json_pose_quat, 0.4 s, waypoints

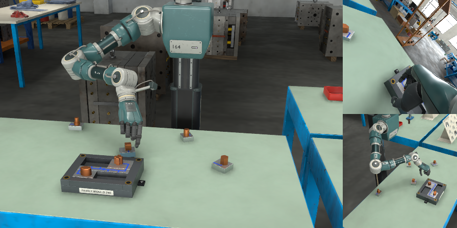R 520 -100 102, 3 -3 -100, 88 47 1, 27, tips 15 18 124, 15 75 125, 6 43 74, -10 40 66, -21 39 60. Base. Camera 1720 230 698, -92 -15 -37, -17 99 1
{"arm": {"position": [0.520, -0.100, 0.102], "rotation": [0.020, 0.513, 0.858, -0.008], "gripper": 0.027, "thumb": [0.015, 0.018, 0.124], "index": [0.015, 0.075, 0.125], "middle": [0.006, 0.043, 0.074], "ring": [-0.010, 0.040, 0.066], "little": [-0.021, 0.039, 0.060]}, "base": [0.000, 0.000, 0.000]}

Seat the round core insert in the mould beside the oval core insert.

{"arm": {"position": [0.387, -0.016, 0.101], "rotation": [0.009, 0.387, 0.922, -0.007], "gripper": 0.026, "thumb": [0.016, 0.018, 0.124], "middle": [0.006, 0.044, 0.074], "little": [-0.021, 0.039, 0.059]}}
